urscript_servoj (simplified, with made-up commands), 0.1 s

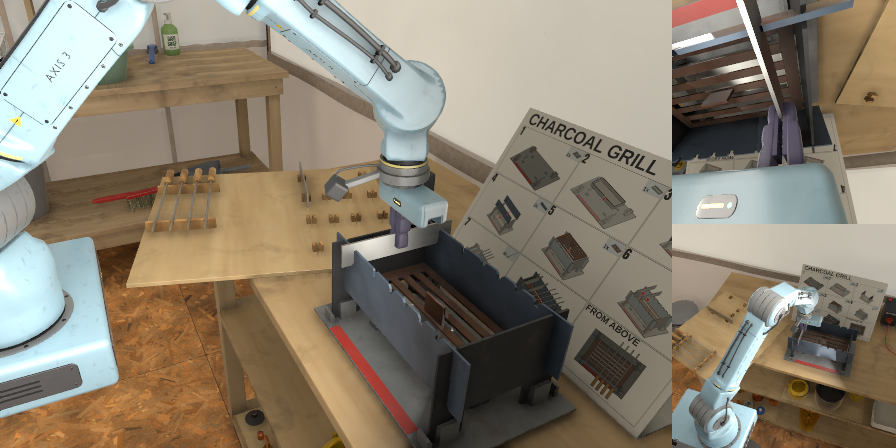R joints 28 38 12 92 -25 60 -29, 577 -189 140, 0 0 -100, 0 100 0, 2. Torso joints 425. Base. Camera 209 -739 510, 39 79 -47, 90 -44 1
servoj([0.4914, 0.6559, 0.2125, 1.6105, -0.4401, 1.0402, -0.5002])
rq_move(247)
set_torso([0.425])
set_base([0.000, 0.000, 0.0000])

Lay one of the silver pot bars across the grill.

servoj([0.4909, 0.6599, 0.2122, 1.6075, -0.4413, 1.0453, -0.5022])
rq_move(255)
set_base([0.000, 0.000, 0.0002])
